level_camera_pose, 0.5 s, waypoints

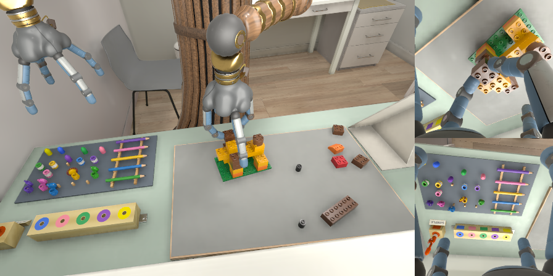R -438 326 566, 0 100 0, 83 0 -56, 195, tips 0 -110 179, 109 0 179, 0 109 179, -109 0 179. L 24 464 480, 0 100 1, 97 0 26, 25, tips 0 22 178, 115 0 177, 0 -23 178, -121 0 175. Base. Camera 595, -6 71 70, 100 9 0
R390582391500600500583500444195t500500500i500500500m500500500r500500500 L506616370500600501597500526025t500500500i500500500m500500500r500500500 B500500500

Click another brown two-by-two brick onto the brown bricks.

R391581392500600500583500444195 L506621370500600500597500526010t500476485m500536475r505500502
